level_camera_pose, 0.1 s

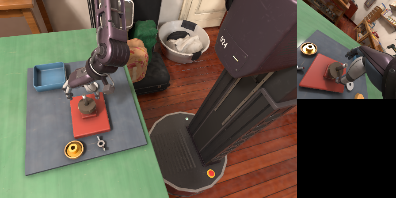R -146 517 339, 0 100 0, -100 0 -2, 67, tips 12 0 104, 20 79 106, 6 79 105, -9 34 55, -18 33 50. Base. Camera 653, 9 83 55, 99 -10 0
R463629335500600500400500498067t500500500i500500500m500500500r500500500l500500500 B500500500

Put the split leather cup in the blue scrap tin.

R464637335500600500400500498065t500502500i500498500m500498500l500500499
